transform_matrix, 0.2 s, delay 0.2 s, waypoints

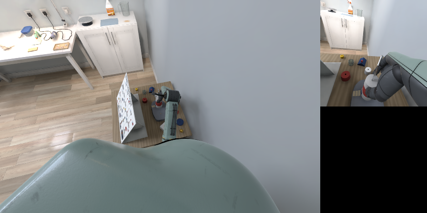R 515 350 887, -15 34 -93, 92 39 -1, 24, tips 20 26 148, 20 85 150, 8 53 77, -13 51 67. Base. Head 35 58. Camera 87 40 1609, 44 30 -85, 57 -82 0
matrix: -0.357 0.921 -0.154 0.515 0.855 0.389 0.343 0.350 0.376 -0.009 -0.927 0.887; gripper: 0.024; thumb: 0.020 0.026 0.148; index: 0.020 0.085 0.150; middle: 0.008 0.053 0.077; ring: -0.013 0.051 0.067
base: 0.000 0.000 0.000
head: 0.610 1.011

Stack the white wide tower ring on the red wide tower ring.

matrix: -0.356 0.923 -0.148 0.516 0.856 0.386 0.345 0.349 0.375 -0.004 -0.927 0.868; gripper: 0.009; thumb: 0.021 0.039 0.146; index: 0.022 0.073 0.147; middle: 0.008 0.052 0.077
head: 0.609 1.011
